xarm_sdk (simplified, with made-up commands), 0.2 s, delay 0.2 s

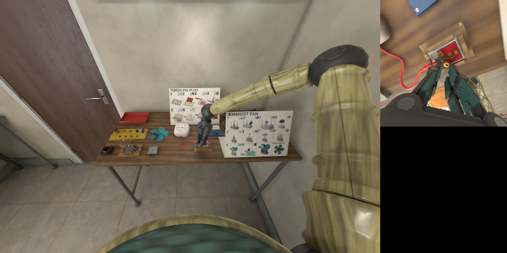R 691 -129 75, -14 16 -98, -75 -67 0, 17. Camera 134 -9 709, 75 -7 -66, -9 -100 0
arm.set_servo_cartesian([691.4, -129.1, 75.0, 180.0, 12.4, -48.3])
arm.set_gripper_position(130)

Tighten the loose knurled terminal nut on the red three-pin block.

arm.set_servo_cartesian([686.5, -143.0, 76.1, 179.8, 14.6, 3.1])
